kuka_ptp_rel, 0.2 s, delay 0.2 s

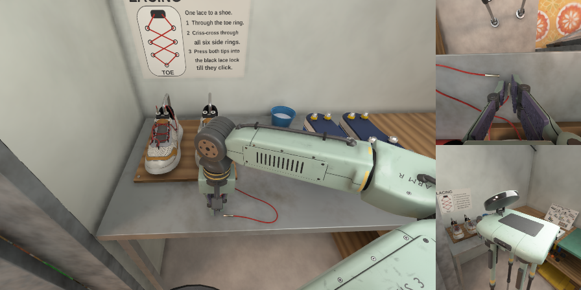R joints 92 108 -82 138 108 -82 63, 520 -110 28, 0 0 -100, 29 96 0, 12. Torso joints 599. Base. Head -17 41. Camera 236 -25 516, 72 -22 -66, -29 -96 0

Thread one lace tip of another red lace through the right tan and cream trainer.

PTP_REL {A1 -0.41, A2 -1.29, A3 2.05, A4 -0.94, A5 0.68, A6 -2.57, A7 -11.56}
GRIP(36.0)
